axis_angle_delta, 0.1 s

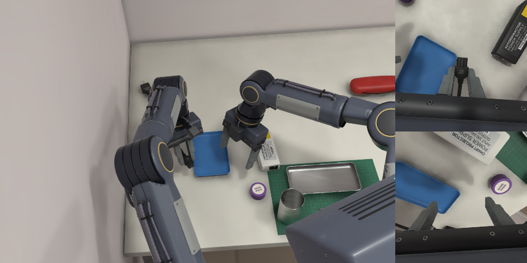R 534 41 84, -16 23 -96, -84 -55 1, 85. L 555 176 70, -26 -9 -96, -33 94 0, 22. Camera -176 220 1165, 59 -6 -80, -16 -99 -4

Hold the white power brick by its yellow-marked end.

right position: 2.4 -2.8 -0.2; rotation: -0.04 -0.07 1.00 16.6
left position: 0.3 -1.3 0.0; rotation: 0.00 0.01 1.00 4.5; gripper: 0.0
